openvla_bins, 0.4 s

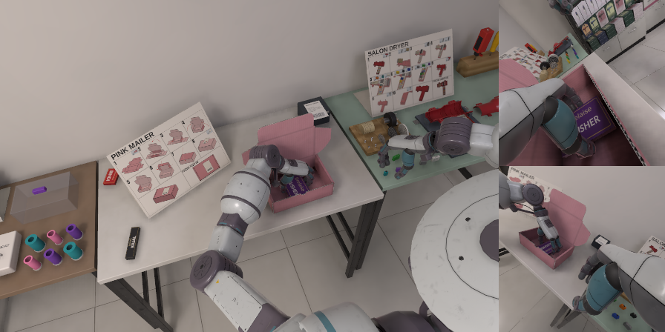R 482 8 1189, -5 71 71, -52 -62 59, 41, tips 21 27 154, 30 89 155, 5 89 154. L 187 78 1403, 8 59 80, -94 31 -14, 81, tips 21 -7 154, 29 -108 155, 6 -108 155. Base. Camera 2029, -11 -63 -77

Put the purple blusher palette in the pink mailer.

128 128 128 128 128 128 87 128 128 128 128 128 128 128 128 128 129 131 132 128 128 128 142 128 133 128 128 126 128 128 125 129 128 128 128
